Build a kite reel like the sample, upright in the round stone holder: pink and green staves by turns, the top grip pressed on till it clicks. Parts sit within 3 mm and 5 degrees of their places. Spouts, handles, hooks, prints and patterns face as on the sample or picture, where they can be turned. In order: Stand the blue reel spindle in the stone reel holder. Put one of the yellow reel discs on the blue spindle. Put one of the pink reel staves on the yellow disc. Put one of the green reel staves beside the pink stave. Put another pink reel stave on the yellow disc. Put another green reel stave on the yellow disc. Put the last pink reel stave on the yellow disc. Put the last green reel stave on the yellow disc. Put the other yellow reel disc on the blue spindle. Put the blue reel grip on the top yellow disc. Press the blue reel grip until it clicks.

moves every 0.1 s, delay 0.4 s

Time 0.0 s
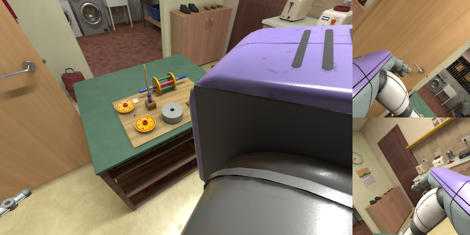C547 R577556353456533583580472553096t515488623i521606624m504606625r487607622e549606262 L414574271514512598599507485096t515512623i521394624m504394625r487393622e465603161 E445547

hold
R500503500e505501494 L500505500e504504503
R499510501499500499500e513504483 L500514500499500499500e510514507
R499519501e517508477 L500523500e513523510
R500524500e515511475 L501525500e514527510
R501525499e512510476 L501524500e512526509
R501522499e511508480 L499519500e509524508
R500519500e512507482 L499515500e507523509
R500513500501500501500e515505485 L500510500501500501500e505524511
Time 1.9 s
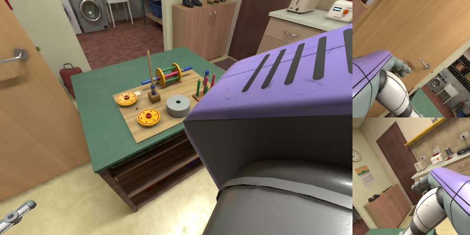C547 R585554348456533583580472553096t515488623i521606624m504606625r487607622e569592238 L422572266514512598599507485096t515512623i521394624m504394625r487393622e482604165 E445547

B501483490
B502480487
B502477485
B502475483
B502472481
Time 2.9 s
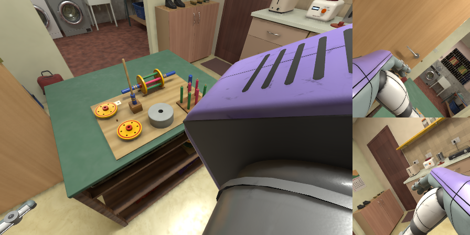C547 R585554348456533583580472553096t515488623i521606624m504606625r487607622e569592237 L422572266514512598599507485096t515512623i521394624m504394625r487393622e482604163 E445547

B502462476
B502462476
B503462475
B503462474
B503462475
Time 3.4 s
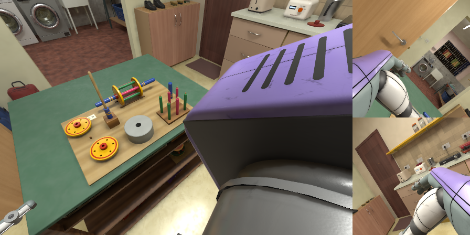C547 R585554348456533583580472554096t515488623i521606624m504606625r487607622e568592237 L422572266514512598599507485096t515512623i521394624m504394625r487393622e482604162 E445547

B502462475
B502463476
B502465478
B503468479
B503470480
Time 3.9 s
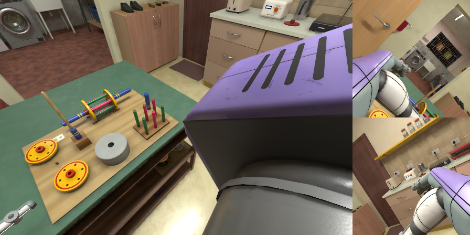C547 R585554348456533583580472554096t515488623i521606624m504606625r487607622e568592237 L422572266514512598599507485096t515512623i521394624m504394625r487393622e482604162 E445547

B502472481
R500500500 B501475484
B502477485
B502480487
B501484489
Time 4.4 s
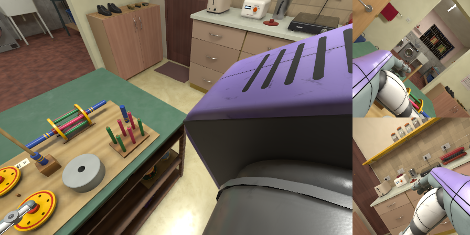C547 R585554348456533583580472554096t515488623i521606624m504606625r487607622e570592238 L422572266514512598599507485096t515512623i521394624m504394625r487393622e482604164 E445547

B501487492
B501491494
B501494496
hold
hold
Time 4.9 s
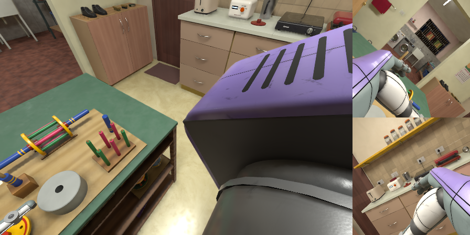C547 R585554348456533583580472554096t515488623i521606624m504606625r487607622e569592237 L422572266514512598599507485096t515512623i521394624m504394625r487393622e482604164 E445547

hold
hold
hold
hold
E507501
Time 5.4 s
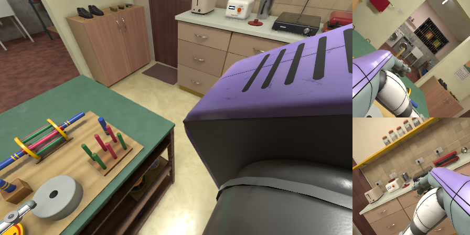C547 R585554348456533583580472554096t515488623i521606624m504606625r487607622e569592238 L422572266514512598599507485096t515512623i521394624m504394625r487393622e482604165 E445547

E529503
E561506
E595510
E622513
E638514
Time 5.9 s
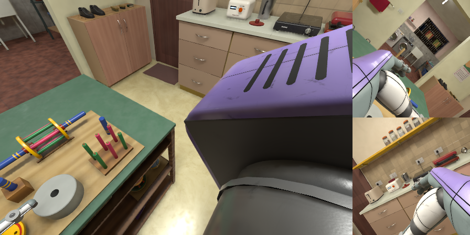C547 R587554347457533584580472552096t515488623i521606624m504606625r487607622e570592237 L423572267515512598598507484096t515512623i521394624m504394625r487393622e481604165 E446547

E638514
E624513
E598510
E562507
hold
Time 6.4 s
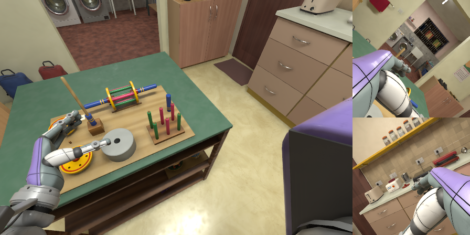C550 R636552283508533594596472501096t515488623i521606624m504606625r487607622e563591200 L455570303565512575575507434096t515512623i521394624m504394625r487393622e450603185 E478551

hold
hold
hold
hold
hold
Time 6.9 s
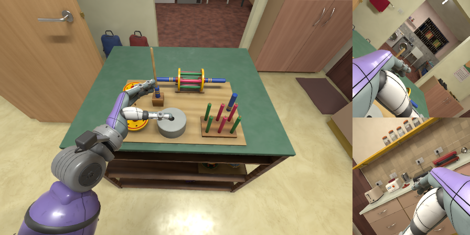C553 R646552223546533582588472462096t515488623i521606624m504606625r487607622e545590177 L489570316590512542541507409096t515512623i521394624m504394625r487393622e436602211 E503553

hold
Li499500500m500504500
Li498500500m500524497r500516501
Li496500500m501551480r500543492
Li495500500m502556456r502563465
Lm502536456r503550448
Lm501514471r503524456
hold
Lm500501495r500501493
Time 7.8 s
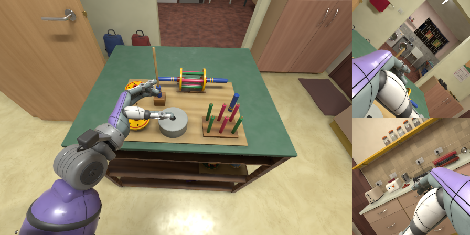C553 R646552222547533582588472461096t515488623i521606624m504606625r487607622e545590177 L490570316591512541540507409084t515512623i518395624m505432616r487423619e436602211 E503553

Lr500500496
Ri499500500m500496500
Ri497500500m500476497r500484501 Lr500499498
Ri496500500m501449480r500456492
Ri495500500m502444456r502437465
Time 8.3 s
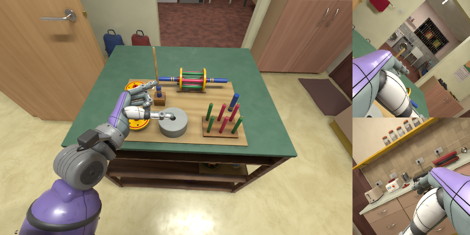C553 R646552222547533582588472461096t515488623i521606624m504606625r487607622e545590177 L490570316591512541540507409071t515512623i515396624m506456576r490461569e436602211 E503553

Rm502464456r503450448
Rm501486471r503476456
hold
Rm500499495r500499493
Rr500501496
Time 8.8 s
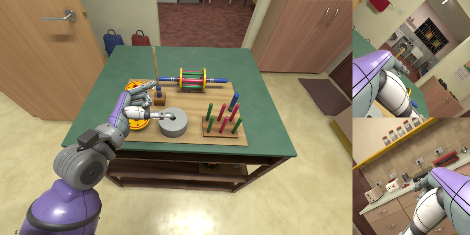C553 R646552222547533582588472461075t515488623i516605624m505550596r488551603e545590177 L490570316591512541540507409071t515512623i515396624m506456575r490460566e436602211 E503553

hold
Rr500501498
hold
hold
hold
hold
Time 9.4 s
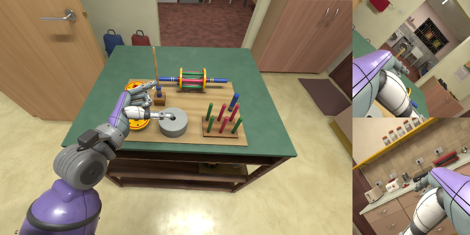C553 R646552222547533582588472461072t515488623i515605624m506544575r490540566e545590177 L490570316591512541540507409071t515512623i515396624m506456575r490460566e436602211 E503553

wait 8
R502502512501496500500t500505502i500489502e509509513 L504509508498502503500t500495501i500505501
R504504525502492499500t500511502i500483502e518518528 L508520516496505507500t500489501i500511501
R506505538503489499500t500511501i500484501e522518530 L508530525494507511500t500488501i500512500
R505504547503487498500t500512500i500489500e522511522 L504535531493507514500t500487500
R503502552503485497500t500510500i500489500 L497537535493506517500t500488500i500508499
R501501552503485497500t500511500i500488500e521501507 L489535536493504517500t500487500i500511500
R498500551503485497500t500512500i500489500 L481531535492501517500t500487500i500514500
R495499552503485497500t500510500i500489500 L474528536493499517500t500488500i500513500
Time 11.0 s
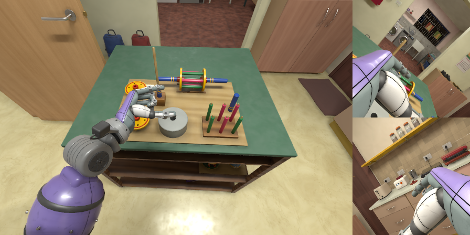C553 R647553232538530587591472470055t515497625i515590626m506544575r490540566e551596186 L492578322591522534534506406056t515503624i515408626m506456575r490460566e432602220 E503553

R493497551502485496500t500510500i500495500 L470523536494497516500t500490500i500507500
R491495551502485495500t500509500i500495500 L468520536494496516500t500493500i500504500
R489494549501486495500t500501500 L473518539494495515500t500499500i500503500
R487494550501486494500t501506499i501489498m500500498r500500499 L481518542495494514500t500498500
R485493549501486494500t500501500i500499500m500500499e522499520 L491515537496494511500t500494499i500508499m500500499r500500499
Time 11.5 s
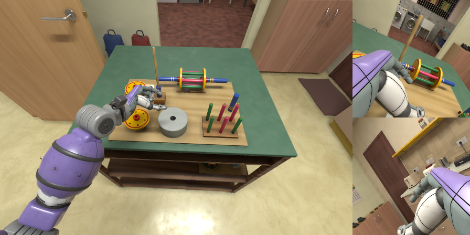C553 R646553261514523596594468494031t515513625i515574626m506544575r490540566e563597192 L485597341581553524527502404030t515484624i515424625m506456575r490460566e423598242 E503553

R483492548501486494500t500505500 L498511528497495507500t500499500i499501500r499500500
R479492547500486493500t500510498i500494498m500500499r500500499 L500505515499497504500t500493499i500507499r500500499
R478492545500487492500t499502500i499502500m500500501r500500501 Lt500502501i500497501r500500501
R475492545500487491500r500500501 Lm500500501
R473493545499487490500
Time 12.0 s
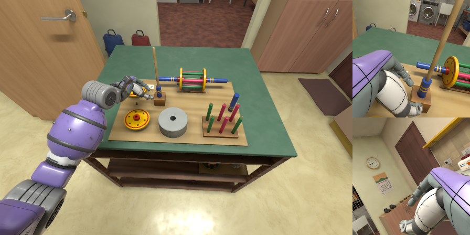C553 R638550289489521597589458519018t516522624i516565625m506544573r490540566e576597201 L472608362563574523535500406020t515477624i516429625m506456574r490460566e424593260 E503553

R472494544498487489500 Li499499500
R471494542498487489500
R470497540498487488500 Lr500500499
R469499538497488487500e518487525
R471501535497489487500
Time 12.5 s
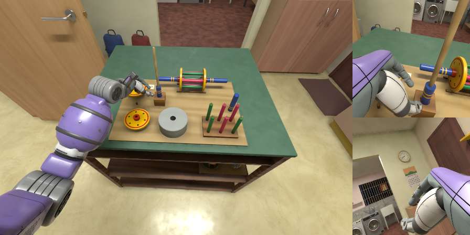C553 R625546314468525592573445540017t515525624i515569625m506544574r490540566e588593212 L471609366559577524538500407019t515477625i516429626m506456574r490460567e426592263 E503553

R472503533496489486500
R475507529496490485500
R478510526496491484500
R483512522495493484500
R487514519495494484500
